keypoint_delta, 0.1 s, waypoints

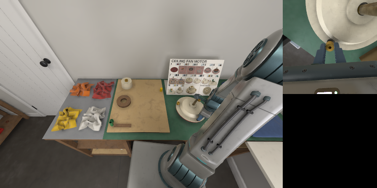R 385 621 319, 0 100 0, 65 0 76, 20. Base. Camera 717, 0 77 64, 100 0 0

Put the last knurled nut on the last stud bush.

R498502499513500515489500483 B500500500
